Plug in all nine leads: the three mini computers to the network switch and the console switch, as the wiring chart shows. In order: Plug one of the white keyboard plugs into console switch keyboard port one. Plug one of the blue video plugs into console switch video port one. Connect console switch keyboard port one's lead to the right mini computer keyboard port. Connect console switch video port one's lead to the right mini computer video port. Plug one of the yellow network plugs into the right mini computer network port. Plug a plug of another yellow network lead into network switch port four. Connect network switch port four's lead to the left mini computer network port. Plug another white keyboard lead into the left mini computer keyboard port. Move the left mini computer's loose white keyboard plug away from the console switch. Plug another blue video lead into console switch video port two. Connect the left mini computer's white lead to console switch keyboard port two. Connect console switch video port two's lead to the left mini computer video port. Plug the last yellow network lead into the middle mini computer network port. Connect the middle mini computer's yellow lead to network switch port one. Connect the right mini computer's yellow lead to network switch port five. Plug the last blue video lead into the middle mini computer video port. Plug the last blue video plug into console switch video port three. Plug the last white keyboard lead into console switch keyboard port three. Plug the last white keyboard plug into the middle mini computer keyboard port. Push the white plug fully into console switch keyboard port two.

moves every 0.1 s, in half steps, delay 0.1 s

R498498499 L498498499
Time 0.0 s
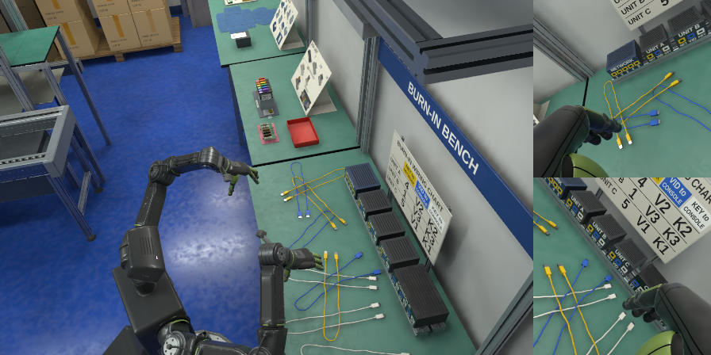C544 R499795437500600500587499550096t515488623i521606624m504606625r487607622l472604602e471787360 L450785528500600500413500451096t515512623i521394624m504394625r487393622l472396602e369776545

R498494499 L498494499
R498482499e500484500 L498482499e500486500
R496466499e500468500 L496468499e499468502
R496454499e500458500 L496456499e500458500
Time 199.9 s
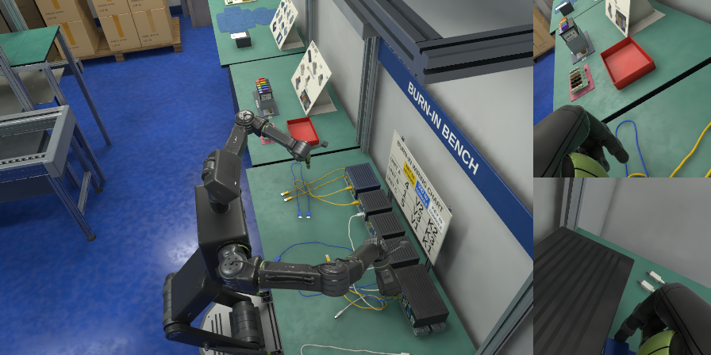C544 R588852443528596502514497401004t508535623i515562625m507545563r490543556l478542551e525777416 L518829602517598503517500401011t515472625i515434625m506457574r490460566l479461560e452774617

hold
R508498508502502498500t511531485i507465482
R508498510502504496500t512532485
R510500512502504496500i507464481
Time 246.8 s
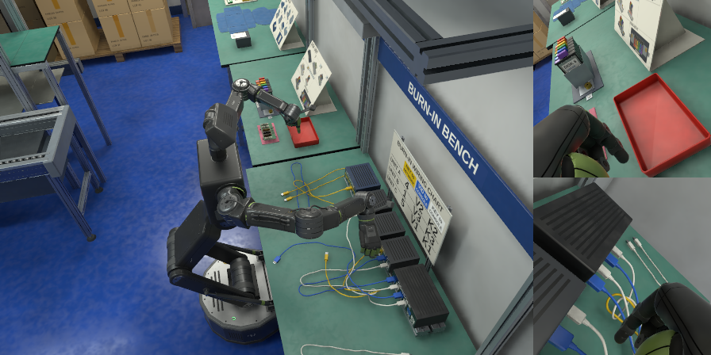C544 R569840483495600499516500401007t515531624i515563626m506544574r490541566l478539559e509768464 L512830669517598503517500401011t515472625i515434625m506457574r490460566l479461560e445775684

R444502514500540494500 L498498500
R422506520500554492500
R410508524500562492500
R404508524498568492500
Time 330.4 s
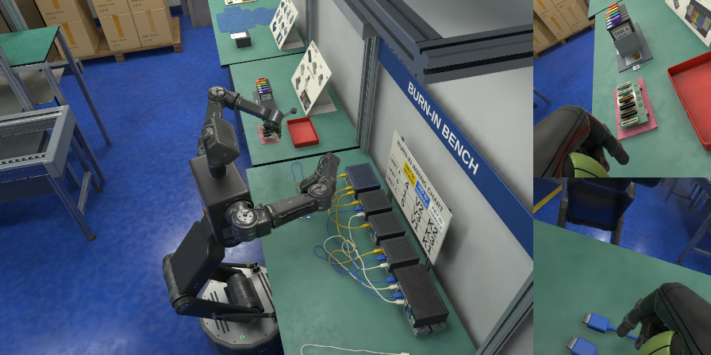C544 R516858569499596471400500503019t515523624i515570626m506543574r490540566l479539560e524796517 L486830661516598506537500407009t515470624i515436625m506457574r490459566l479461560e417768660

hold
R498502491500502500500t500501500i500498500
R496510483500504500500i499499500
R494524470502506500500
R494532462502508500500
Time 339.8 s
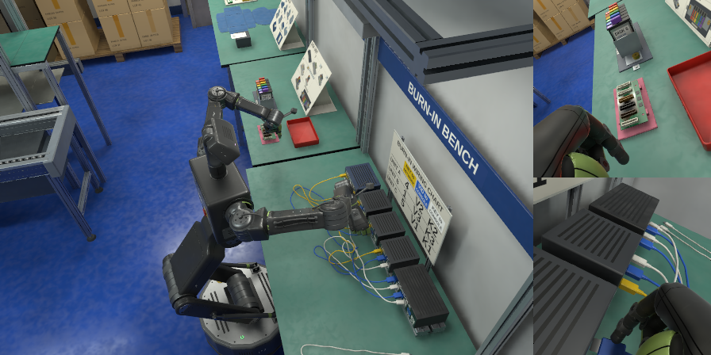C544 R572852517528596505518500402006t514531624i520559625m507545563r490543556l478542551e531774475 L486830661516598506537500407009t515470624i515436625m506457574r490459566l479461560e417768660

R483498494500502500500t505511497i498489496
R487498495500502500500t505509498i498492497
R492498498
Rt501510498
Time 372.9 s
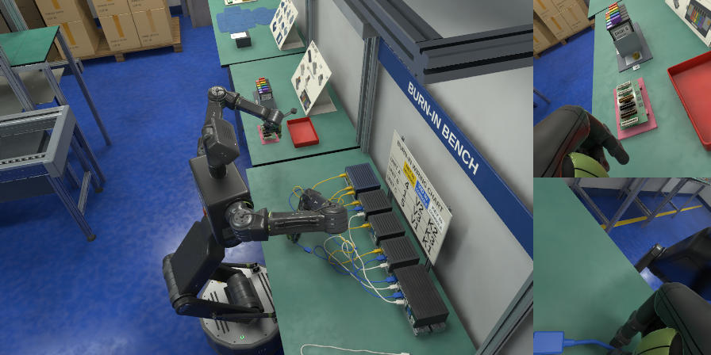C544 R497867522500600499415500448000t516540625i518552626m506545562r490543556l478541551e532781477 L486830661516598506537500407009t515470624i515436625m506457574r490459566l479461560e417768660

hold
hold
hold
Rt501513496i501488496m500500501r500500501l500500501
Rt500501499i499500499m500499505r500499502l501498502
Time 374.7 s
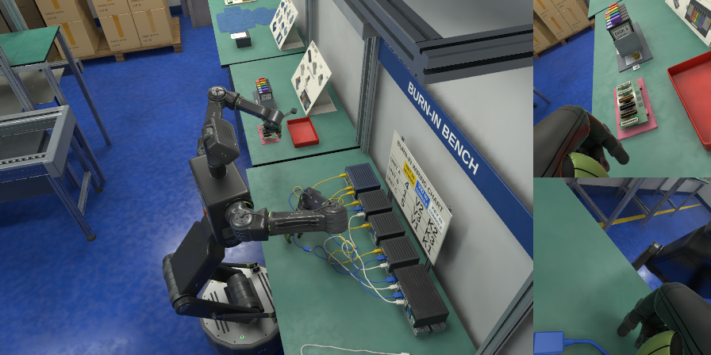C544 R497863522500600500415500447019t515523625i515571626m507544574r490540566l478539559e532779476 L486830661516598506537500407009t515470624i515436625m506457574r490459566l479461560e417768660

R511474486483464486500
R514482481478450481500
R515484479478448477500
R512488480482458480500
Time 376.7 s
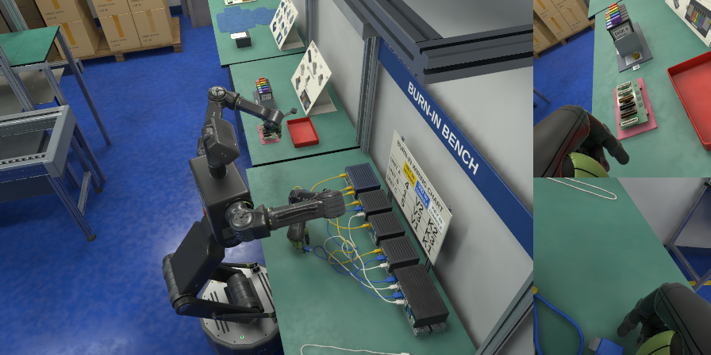C544 R508868513526596488457500410019t515523625i515571626m507544574r490540566l478539559e531778492 L486830661516598506537500407009t515470624i515436625m506457574r490459566l479461560e417768660

R498504498
hold
hold
R498502498500502500500t499505500i500494500
hold
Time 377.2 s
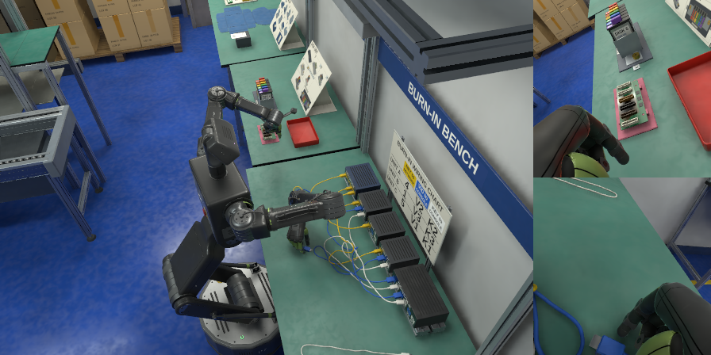C544 R508869513526596488457500410018t515524625i515570626m507544574r490540566l478539559e531779491 L486830661516598506537500407009t515470624i515436625m506457574r490459566l479461560e417768660

Ri500494500
Rt499506500i500494500
Rt500507500i501494500
Ri501494500
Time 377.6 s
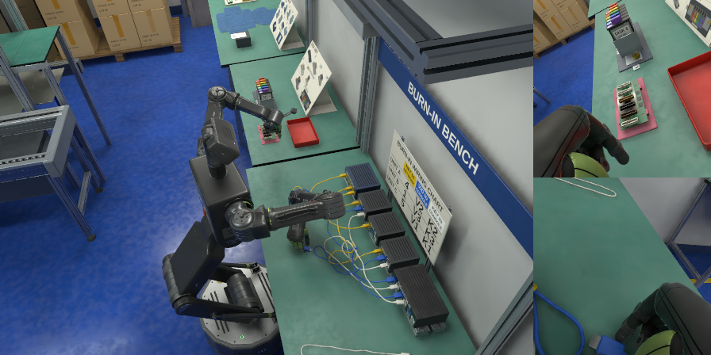C544 R508868513527596488456501410012t516526625i515562626m507544574r490540566l478539559e531779491 L486830661516598506537500407009t515470624i515436625m506457574r490459566l479461560e418768660

Rt500509499i501493500
Rt499510499i500494500
Rt499509498i500496499
Rt500514496i501491496m500500498r500500498l501501499
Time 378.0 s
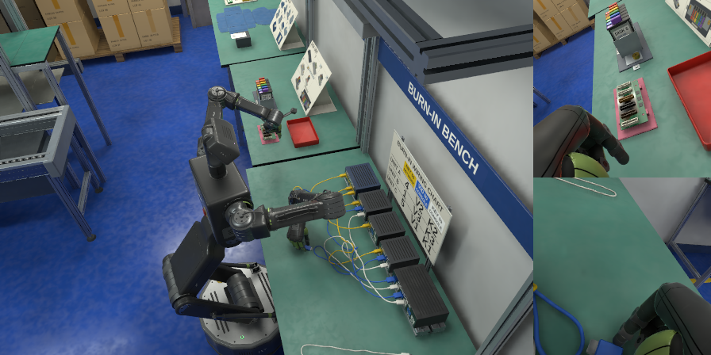C544 R508868513527596488456501410009t516527626i516559627m507544574r490540566l478539559e531779491 L486830661516598506537500407009t515470624i515436625m506457574r490459566l479461560e418768660

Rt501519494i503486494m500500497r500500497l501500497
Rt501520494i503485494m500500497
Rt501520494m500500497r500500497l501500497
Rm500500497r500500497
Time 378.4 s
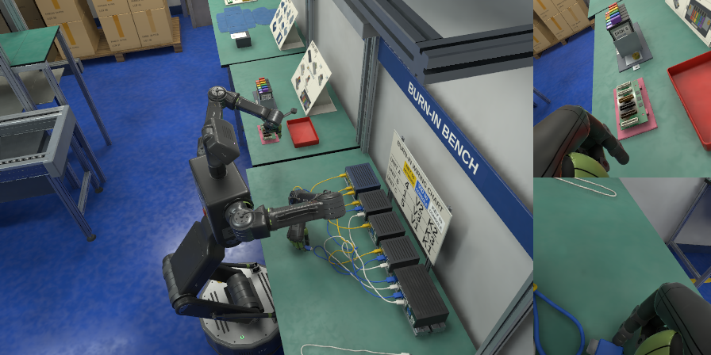C544 R508869513527596488456501410008t516528625i517558626m507544571r490540563l479539557e531779491 L486830661516598506537500407009t515470624i515436625m506457574r490459566l479461560e418768660

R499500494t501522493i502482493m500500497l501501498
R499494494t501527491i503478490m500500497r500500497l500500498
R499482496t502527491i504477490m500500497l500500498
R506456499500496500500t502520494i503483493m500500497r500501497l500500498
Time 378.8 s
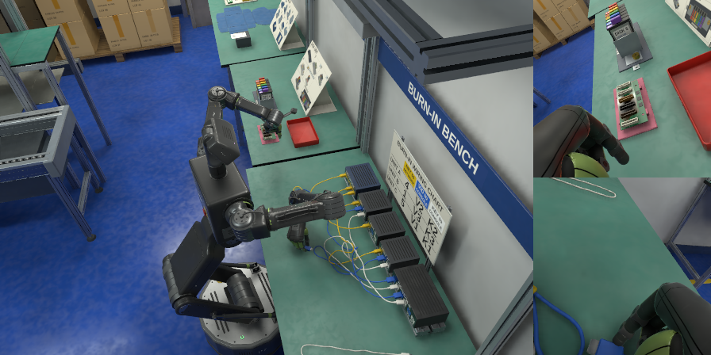C544 R508868512526596487456500410007t515529625i518558626m507544567r491540560l479540554e532779491 L486830661516598506537500407009t515470624i515436625m506457574r490459566l479461560e418768660

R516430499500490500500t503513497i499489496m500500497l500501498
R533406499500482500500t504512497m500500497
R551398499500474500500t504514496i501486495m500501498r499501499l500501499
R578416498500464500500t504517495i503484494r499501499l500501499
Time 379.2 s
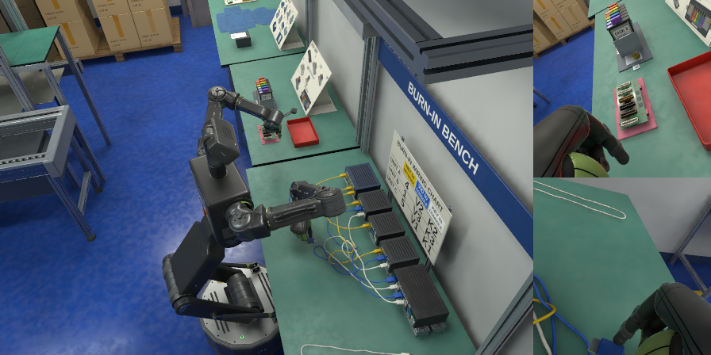C544 R516849513528596491469500405007t515529625i516559626m507544563r490541557l479540552e529765484 L486830661516598506537500407009t515470624i515436625m506457574r490459566l479461560e417768660

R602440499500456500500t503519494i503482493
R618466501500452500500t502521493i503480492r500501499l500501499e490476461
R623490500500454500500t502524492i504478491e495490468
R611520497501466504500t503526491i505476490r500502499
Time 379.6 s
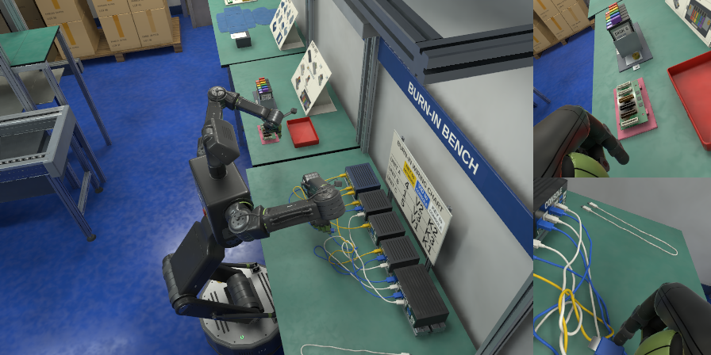C544 R540840513528596501502500400007t516530625i516559626m507545563r490542556l478542551e527759474 L486830661516598506537500407009t515470624i515436625m506457574r490459566l479461560e417768660

R595544496500480508500
R572554497500492508500
R549548500
R530532502
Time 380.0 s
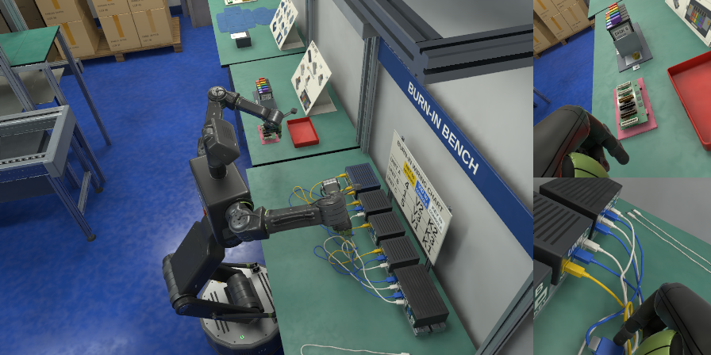C544 R555849513522598503510501401007t516530625i516559626m507545563r490543556l478542551e529765473 L486830661516598506537500407009t515470624i515436625m506457574r490459566l479461560e417768660

R516516501
R506506499t502522493i504479492
Rt501515496i502486495m500500499
Rt501513497i502487496
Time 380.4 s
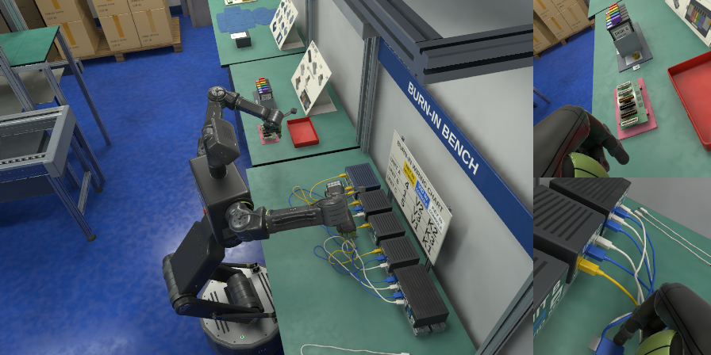C544 R559853514523597503510501401007t516530625i516559626m507545563r490543556l478542551e530768475 L486830661516598506537500407009t515470624i515436625m506457574r490459566l479461560e417768660

hold
hold
R506498499
R512498501500498498500
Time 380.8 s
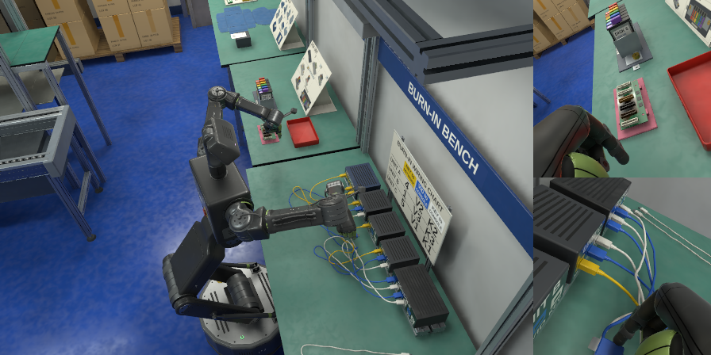C544 R559853514523597503510501401008t516529625i516559626m507545562r490543556l478542551e530768475 L486830661516598506537500407009t515470624i515436625m506457574r490459566l479461560e417768660

R524498503499494496500
R534496505497492493500e503510507
R540496506498490491500e504518501
R538498506498490491500e503516503
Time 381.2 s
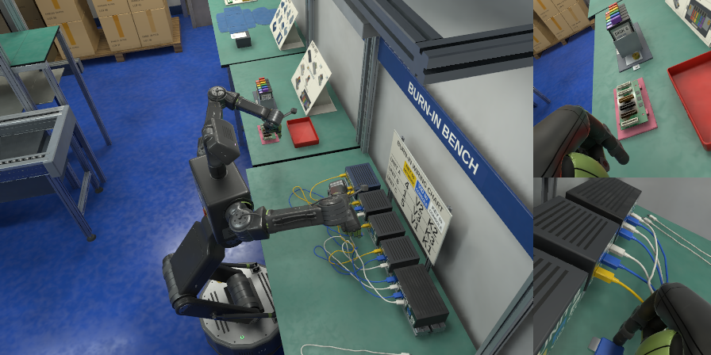C544 R565852515526597503515499401008t516529625i516559626m507545562r490543556l478542551e530769476 L486830661516598506537500407009t515470624i515436625m506457574r490459566l479461560e417768660

R530498502
R520496502498496498500
R512498503500498498500
R508500500
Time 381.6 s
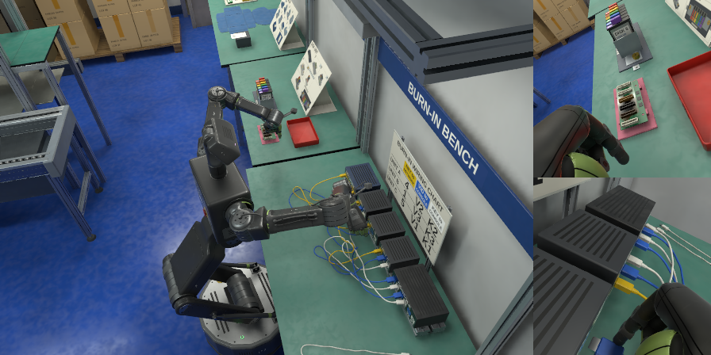C544 R571852517529596503519498402008t516529625i516559626m507545562r490543556l478542551e531772478 L486830661516598506537500407009t515470624i515436625m506457574r490459566l479461560e417768660

R508498500
R506498499
R504498499
Rt503516495i503484494
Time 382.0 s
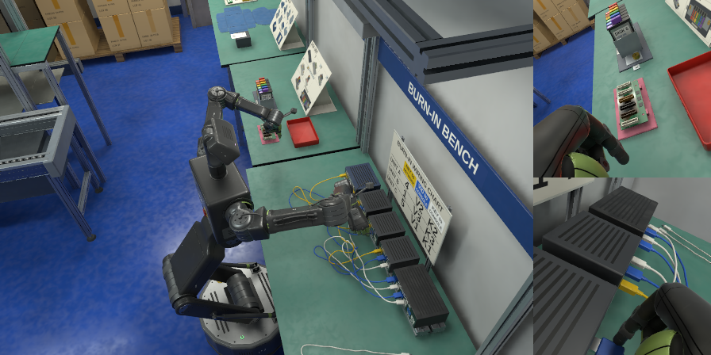C544 R573852517529596503519498402008t515529625i516559626m507545562r490543556l478542551e531772478 L486830661516598506537500407009t515470624i515436625m506457574r490459566l479461560e417768660

Rt503518494i503482493
R502498498t503520494i503480492
Rt503522493i504478491
Rt504525492i505476490
Rt505530489i506472487m500500501
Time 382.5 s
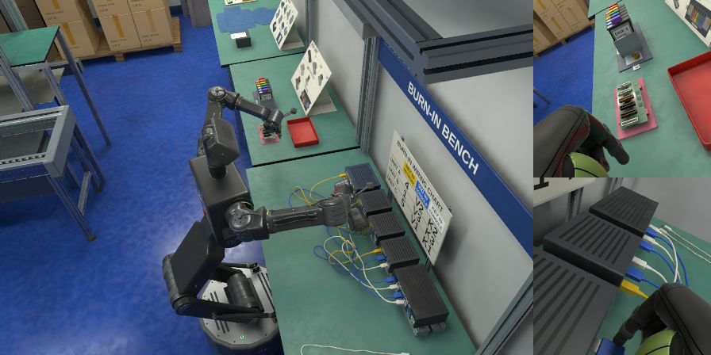C544 R573852517529596503519498402007t515530625i516559626m507545562r490543556l478542551e531772478 L486830661516598506537500407009t515470624i515436625m506457574r490459566l479461560e417768660

Rt505536485i507466482
R502500498500502498500t506537484i508465481
R504500501500504498500i508465480
R506498501500504498500
R508498502501504496500
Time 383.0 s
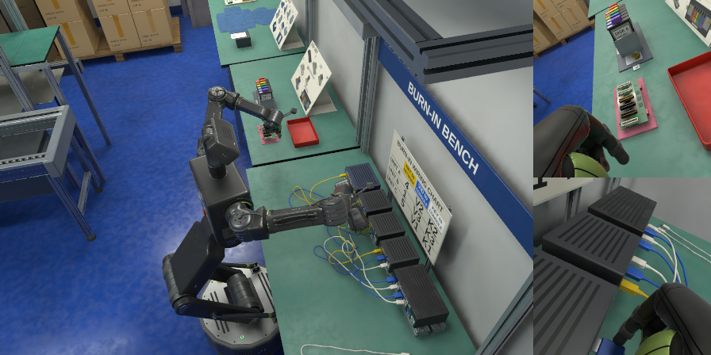C544 R573852517529596503517498401007t515530625i516558626m507545563r490543556l478542551e531772479 L485830661516598506537500407009t515470624i515436625m506457574r490459566l479461560e417768660

R510498502501504496500
R510498502
R510498502502502498500
hold
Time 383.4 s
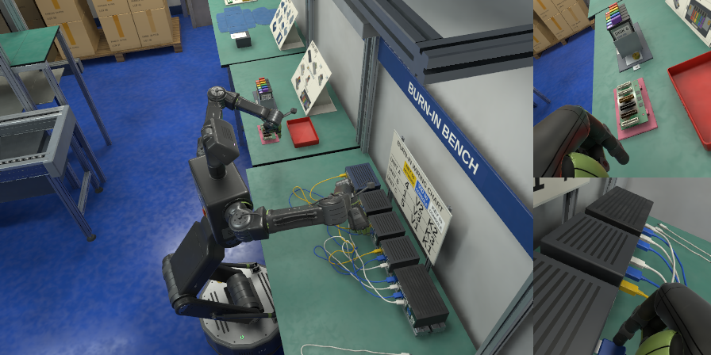C544 R574852517530595502514498401006t513531625i516559626m507545563r490543556l478542551e531773480 L485830661516598506537500407009t515470624i515436625m506457574r490459566l479461560e418768660

hold
R509498504500502498500
R513498505501504496500t509536484i507466481
R513500505
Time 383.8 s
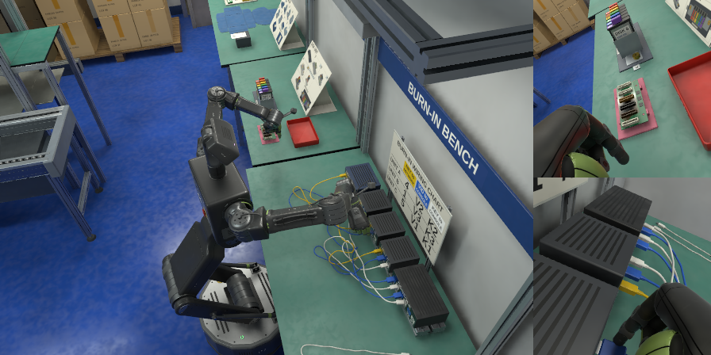C544 R574852517531595501512497401006t512531625i516559626m507545563r490543556l478542551e531773481 L485830661516598506537500407009t515470624i515436625m506457574r490459566l479461560e418768660

R515500505503504497500
hold
R515498505501502496500t512534485
hold
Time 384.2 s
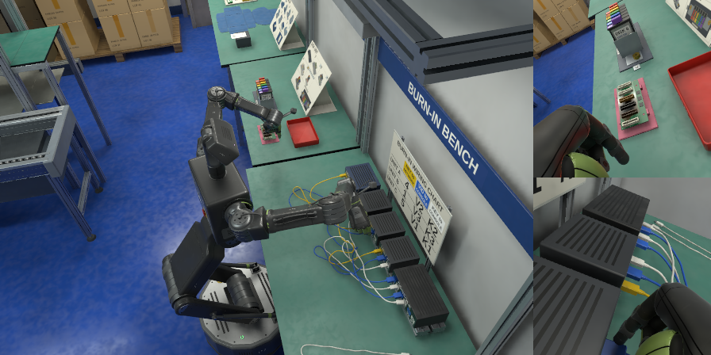C544 R575852518532595501510497401006t512532624i515560626m507545563r490543556l478542551e531774482 L485830661516598506537500407009t515470624i515436625m506457574r490459566l479461560e418768660

R510498502
hold
R512498503
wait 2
R508498500502496500500t506518494i503481493
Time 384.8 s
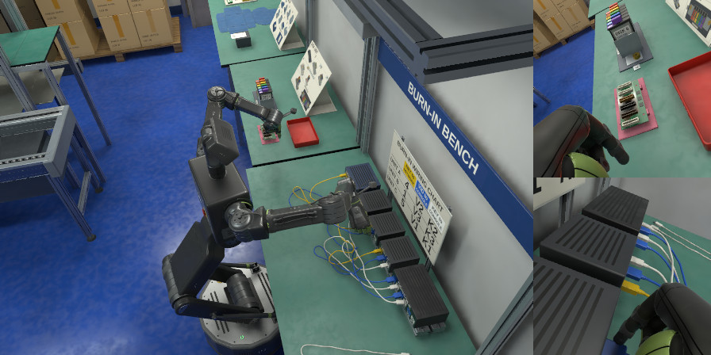C544 R575852518532595500510497401006t513532624i516560626m507545563r490543556l478542551e531774482 L485830661516598506537500407009t515470624i515436625m506457574r490459566l479461560e418768660

R507498497502490502500t499500500i500499500
R505498495502488502500t500498500i500502500
R501498494500490502500t500496500i499504500
R497498495500494502500t502493499i500509499m500500502r500499502l500499501
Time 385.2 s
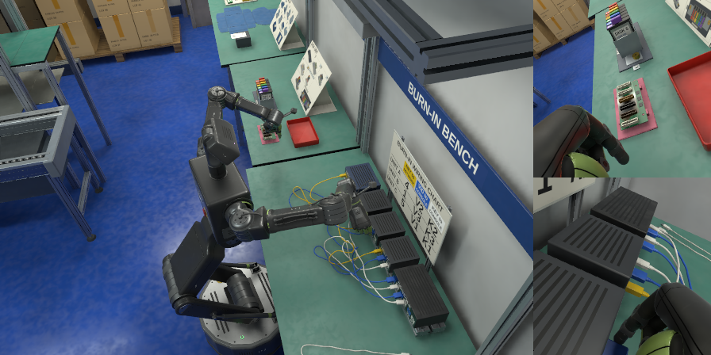C544 R576852518530595503516498401010t512529625i515562626m507545563r490543556l478542551e531773480 L486830662516598506538500407009t515470624i515436625m506457574r490459566l479461560e417768660

R495496495500496500500t503494499m500499506r500496504l501497503
R495488497i500504500m500499504r500499505l500499504
R491476496500502500500t502497500m499499507r500499503l500499503
R475456495502514500500i500499500m499500506r500501505l500500506
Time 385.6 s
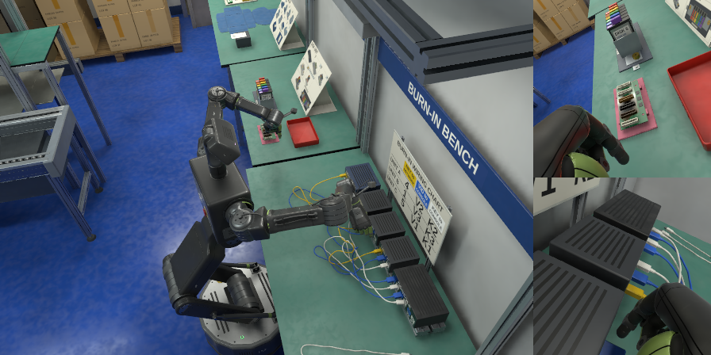C544 R575850517529596503518497402019t515523624i515569626m507544569r490541560l478540554e531771478 L486830661516598506537500407009t515470624i515436625m506457574r490459566l479461560e417768660

R452444494502530500500t500502501m500500505
R418456499502550500500m500500502
R389476505500566500500m500500501r500500502e499494524
R376490508500574500500m500500501r500499501e500500527
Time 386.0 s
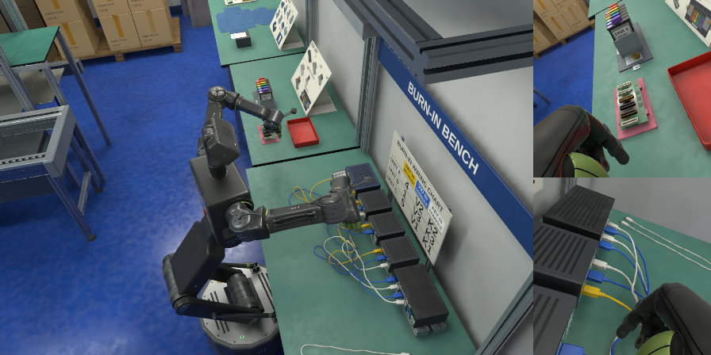C544 R562842517529596497491499400017t515524625i515569626m506544573r490542564l478540559e530767478 L486830661516598506537500407009t515470624i515436625m506457574r490459566l479461560e417768660

R373496510502576500500r500499501e496486528
R373500510502574500500r500499501e495486522
R382498507500568502500e498496508
R411498503500552502500
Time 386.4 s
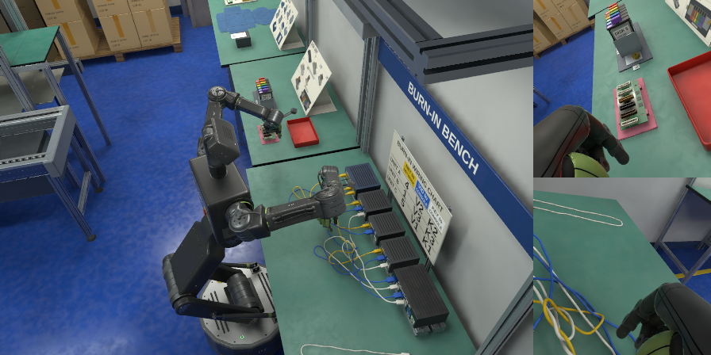C544 R532841519523595481436500423016t515525625i515569626m506544574r490540566l478540559e529765483 L486830661516598506537500407009t515470624i515436625m506457574r490459566l479461560e417768660

R444500502502534502500
R473500500502516502500
R490500498
R497500497500502500500
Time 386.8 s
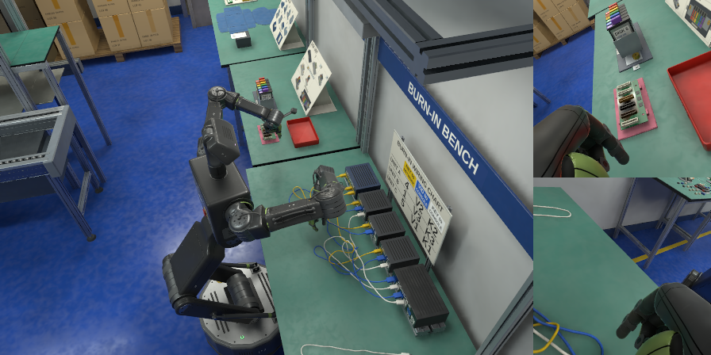C544 R524841519519596478425500433016t515525625i515569626m506544574r490540566l478540559e529765482 L486830661516598506537500407009t515470624i515436625m506457574r490459566l479461560e417768660

hold
hold
B500501501
R500498498 B502508508
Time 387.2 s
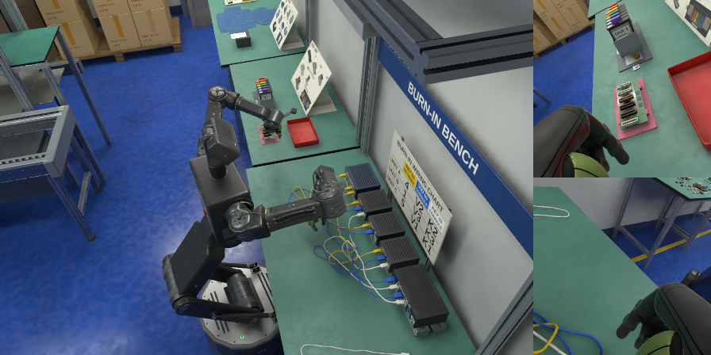C544 R524841519519596478425500434016t515525625i515569626m506544574r490540566l478540559e529765483 L485830661516598506538500407009t515470624i515436625m506457574r490459566l479461560e417768660

B506521520
B509535534
B511544543
B512547546
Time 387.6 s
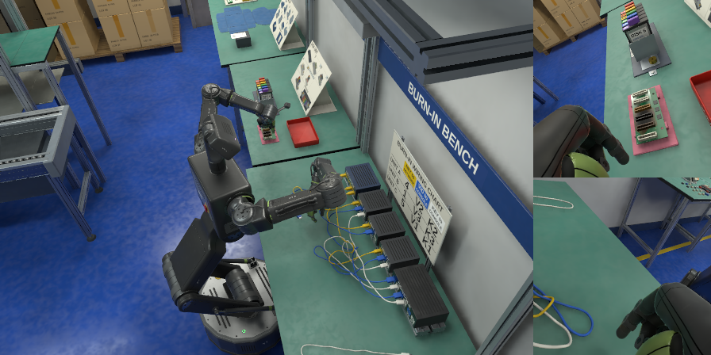C544 R524841537521596480430500429016t515525625i515569626m506544574r490540566l478540559e531765497 L475829676515598508544500410009t515470624i515436625m506457574r490459566l479461560e409768668

B511544543
B509536536
B506523523
B502509509
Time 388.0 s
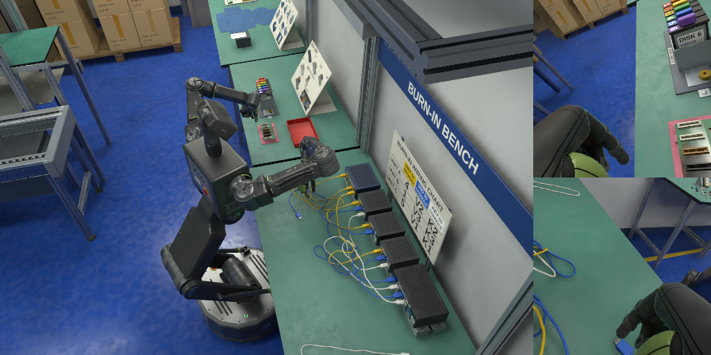C544 R518841569524595482439500421016t515525625i515569626m506544574r490540566l478540559e531765530 L452831701515598509555499416009t515470624i515436625m506457574r490459566l479461560e388768684

hold
hold
hold
hold
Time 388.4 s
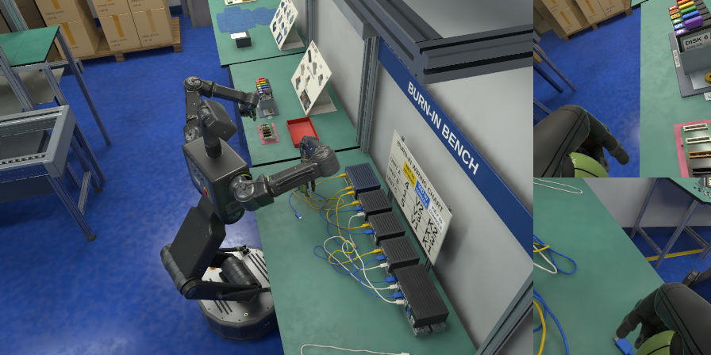C544 R518841568523596483440500420016t515525625i515569626m506544574r490540566l478540559e531765534 L452829700515598510555500417009t515470624i515436625m506457574r490459566l479461560e385768686

hold
hold
hold
hold
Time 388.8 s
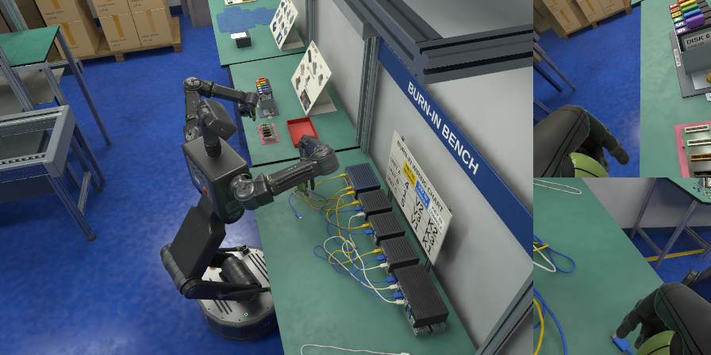C544 R518841570523596482440500420016t515525625i515569626m506544574r490540566l478540559e530765535 L451830701515598509555499417009t515470624i515436625m506457574r490459566l479461560e385768686

hold
R484504497500508500500
R465512496500516500500
R438526492500528500500
